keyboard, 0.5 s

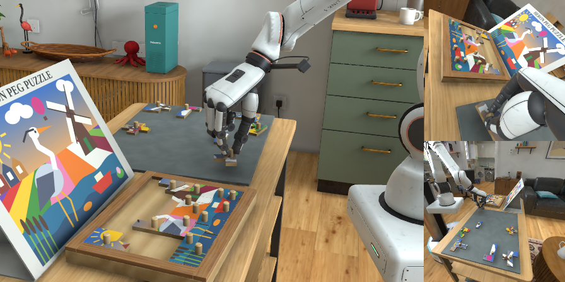R 59 471 1158, -1 100 0, -84 -1 -53, 0, tips 22 52 177, 23 81 178, 9 62 95, -14 59 85, -31 57 77. Base. Camera 1301, 1 37 93, 100 -3 0

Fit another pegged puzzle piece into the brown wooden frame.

> a19 r21 s30 e2
